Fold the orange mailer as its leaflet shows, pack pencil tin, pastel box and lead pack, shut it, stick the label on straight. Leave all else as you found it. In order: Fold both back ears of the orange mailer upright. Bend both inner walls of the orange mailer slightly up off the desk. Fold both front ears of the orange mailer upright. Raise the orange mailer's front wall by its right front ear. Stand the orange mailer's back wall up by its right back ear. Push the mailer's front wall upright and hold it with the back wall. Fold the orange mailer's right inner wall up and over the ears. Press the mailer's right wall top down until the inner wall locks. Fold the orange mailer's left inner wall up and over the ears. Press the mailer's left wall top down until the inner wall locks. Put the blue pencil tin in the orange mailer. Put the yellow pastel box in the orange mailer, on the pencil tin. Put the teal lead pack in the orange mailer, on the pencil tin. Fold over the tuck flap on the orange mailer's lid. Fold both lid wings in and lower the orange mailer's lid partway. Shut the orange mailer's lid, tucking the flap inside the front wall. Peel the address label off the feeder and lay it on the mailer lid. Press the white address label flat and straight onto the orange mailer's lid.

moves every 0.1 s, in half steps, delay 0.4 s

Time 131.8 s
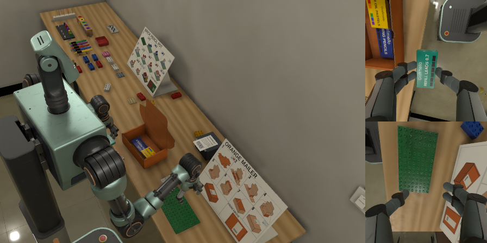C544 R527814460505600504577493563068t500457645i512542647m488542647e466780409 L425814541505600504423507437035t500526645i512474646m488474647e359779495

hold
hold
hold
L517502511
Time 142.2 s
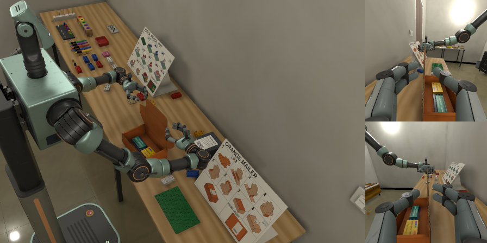C544 R504788537440500580580499560027t500477644i512522646m488522646e470764457 L462787593560500420420501440030t500523645i512477646m488476646e375765584

hold
hold
hold
L496496496
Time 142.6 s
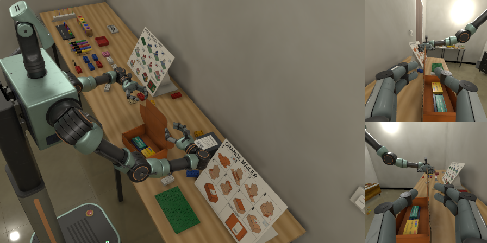C544 R504788537440500580580499560033t500475645i512525647m488524647e470764457 L462788593560500420420500440033t500525645i512476646m488476646e375765584

hold
hold
hold
R494498504t500504501i500495500m500495500 L503498494t500496500i500504500m500505500
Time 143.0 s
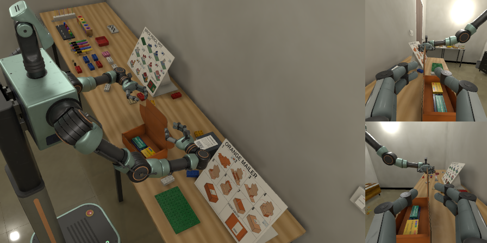C544 R504788537440500580580499560033t500475645i512525647m488524647e470764457 L462788593560500420420501440033t500525645i512476646m488476646e375765584

R489498513500498500500 L509498485
R484498519t500504500i500495500m500495500 L514498477t500495500i500505500
R480496524t500505500i500495500m500495500 L518498472t500496500i500504500m500505500
R478498526t500506500i500495500m500495500 L522498470500498500500t500496500i500504500m500505500
R480498526i500495500m500495500 L520498472t500496500i500504500
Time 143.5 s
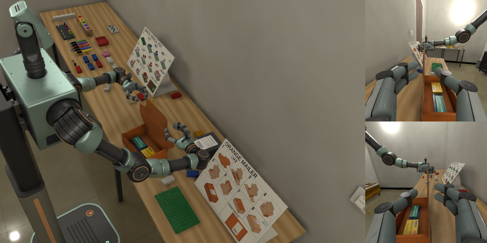C544 R504788538440500580580499560031t500475645i512524647m488524647e470764458 L462787592560500420420501440032t500525645i512476646m488476646e374766583

R484498519t500505500i500495500m500495500 L514498477t500496500i500504500m500505500
R487498513t500505500i500495500m500495500 L511498483498500500500t500496500i500504500m500505500
R491498507t500505500i500495500m500495500 L505498490t500496500i500504500m500505500
Rt500505500i500495500m500495500 Lt500496500i500505500m500505500
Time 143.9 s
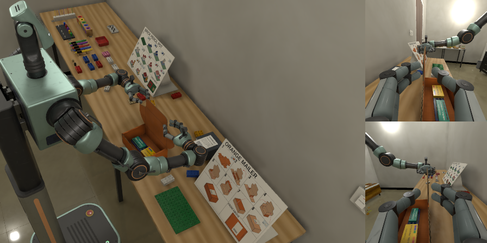C544 R500788543440500580580499560019t500481646i512517647m488517647e468765460 L467788587560500420420500440020t500519645i512481646m488482646e376767580

R498498498t500505500i500495500m500495500 Lt500496500i500505500m500505500
Rt500505500i500495500m500495500 Lt500496500i500505500m500505500
Rt500501500i500497500m500497500 Lt500496500i500505500m500502500
Rt500512494i500492496m500491496 Lt500496500i500505500m500500499
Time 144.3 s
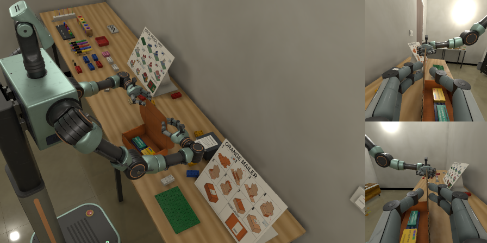C544 R498788546440500580580500560007t500487646i512512647m488512647e466766462 L470788583560500420420500440011t500514645i512486646m488488647e377768577

Rt500523486i500483491m500483490 Lt500499500i500501500m500502499
R498498500498500502500t500531479i500477486m500476486 Lt500489494i500509495m500511495
R500500500t500529480i500478487m500477487 L500500498t500478487i500518491m500520491
R504504502498500502500t500529481i500478488 L502504502498500502500t500471480i500523486m500525486
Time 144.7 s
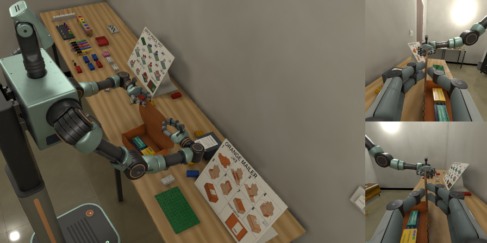C544 R498788546440500580580499560000t500490646i512508647m488508647e466766462 L469788583560500420420500440001t500510645i512491647m488492647e377768577

R506508501500500500500m500477487 L504506504500500502500t500472481m500524487
R506510503503500494500 L506510505504500496500
R502512500516500477500 L500512502518500478500t500473482
R496514494530500457500 L494514497533500459500
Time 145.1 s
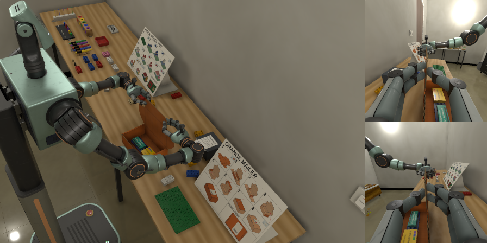C544 R498788547440500580580501560000t500493645i512506646m488506646e466766462 L470788583561500420420500439000t500508645i512493646m488493646e377768577

R487518489541500442500 L485518491545500442500
R483520485547500434500i500477487 L481520488551498435500
R489518489530500455500 L487518491533498459500
L494512499513500487500
